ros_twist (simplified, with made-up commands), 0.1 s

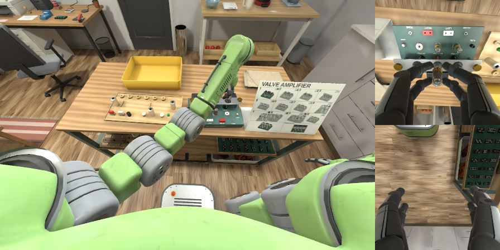R 217 -594 868, 0 0 -100, 100 3 0, 126, tips 18 -74 147, 18 74 147, -18 74 147, -18 -74 147. L 587 -154 995, 17 1 -99, -3 100 0, 18, tips 19 17 146, 18 -17 146, -18 -17 147, -18 17 147. Base. Camera 101 0 1476, 52 2 -86, 4 -100 0

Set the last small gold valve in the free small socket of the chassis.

right_twist: {linear: {x: 0.000, y: 0.000, z: 0.000}, angular: {x: 0.00, y: 0.00, z: 0.00}}
right_gripper: {position: 0.126}
right_thumb: {thumb_x: 0.000, thumb_y: 0.000, thumb_z: 0.000}
right_index: {index_x: 0.000, index_y: 0.000, index_z: 0.000}
right_middle: {middle_x: 0.000, middle_y: 0.000, middle_z: 0.000}
right_ring: {ring_x: 0.000, ring_y: 0.000, ring_z: 0.000}
left_twist: {linear: {x: -0.066, y: -0.175, z: -0.130}, angular: {x: -0.01, y: -0.06, z: 0.05}}
left_gripper: {position: 0.018}
left_thumb: {thumb_x: 0.000, thumb_y: 0.000, thumb_z: 0.000}
left_index: {index_x: 0.000, index_y: 0.000, index_z: 0.000}
left_middle: {middle_x: 0.000, middle_y: 0.000, middle_z: 0.000}
left_ring: {ring_x: 0.000, ring_y: 0.000, ring_z: 0.000}
cmd_vel: {linear: {x: 0.000, y: 0.000}, angular: {z: 0.00}}
